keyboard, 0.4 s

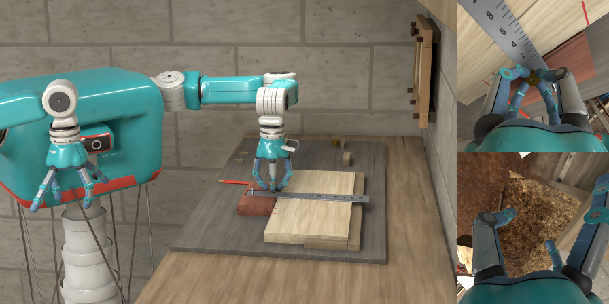R -338 503 1373, 1 100 0, 81 -1 -59, 70, tips 0 -42 123, 96 0 108, 0 42 123, -96 0 109. L 93 586 1658, 0 100 0, -5 0 -100, 18, tips 0 15 122, 15 0 122, 0 -16 122, -16 0 122. Base. Camera 645, -1 29 96, 100 3 0

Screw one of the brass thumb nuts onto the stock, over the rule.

R> x1 L> e49 x15 index 1 0 1
